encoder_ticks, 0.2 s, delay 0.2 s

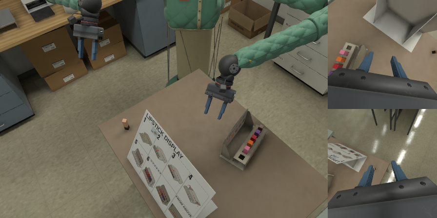R joints 106 70 -88 123 -112 83 63, 736 -383 1254, 63 -11 -77, -18 -98 0, 50. L joints 102 47 -107 112 65 -53 -128, 842 147 1058, 56 -23 -80, -39 -92 -1, 50. Torso joints 695. Base. Camera 1461 97 1931, -58 -15 -80, -14 99 -8
3259,2840,1050,3447,779,2997,2770,50,3207,2587,834,3319,2785,1441,596,50,695,0,0,2048

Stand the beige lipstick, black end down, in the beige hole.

3260,2840,1051,3448,780,2998,2771,50,3182,2481,853,3328,2713,1369,760,50,695,0,0,2048
